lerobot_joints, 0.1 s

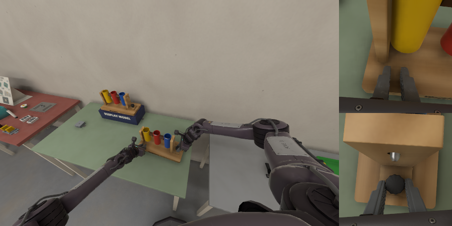R joints 62 46 -97 76 -40 1 -127, 530 -210 63, 18 35 -92, 89 -46 0, 29. L joints 39 19 -73 55 -8 -8 -128, 637 28 38, 63 -45 -63, -59 -81 0, 14. Torso joints 880. Base. Camera 135 -26 797, 71 -21 -68, -28 -96 0
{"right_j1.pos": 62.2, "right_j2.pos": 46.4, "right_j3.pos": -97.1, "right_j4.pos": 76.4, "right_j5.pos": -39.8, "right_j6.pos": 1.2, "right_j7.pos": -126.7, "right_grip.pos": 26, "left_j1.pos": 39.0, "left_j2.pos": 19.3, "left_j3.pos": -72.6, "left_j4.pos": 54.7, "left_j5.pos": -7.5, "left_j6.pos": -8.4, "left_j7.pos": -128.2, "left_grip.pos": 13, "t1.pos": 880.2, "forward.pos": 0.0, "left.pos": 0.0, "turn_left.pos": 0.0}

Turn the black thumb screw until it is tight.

{"right_j1.pos": 55.5, "right_j2.pos": 49.2, "right_j3.pos": -90.9, "right_j4.pos": 85.2, "right_j5.pos": -35.6, "right_j6.pos": -16.5, "right_j7.pos": -101.1, "right_grip.pos": 21, "left_j1.pos": 39.1, "left_j2.pos": 18.9, "left_j3.pos": -72.8, "left_j4.pos": 53.6, "left_j5.pos": -8.0, "left_j6.pos": -8.4, "left_j7.pos": -128.2, "left_grip.pos": 13, "t1.pos": 879.9, "forward.pos": -0.1, "left.pos": 0.0, "turn_left.pos": 0.0}
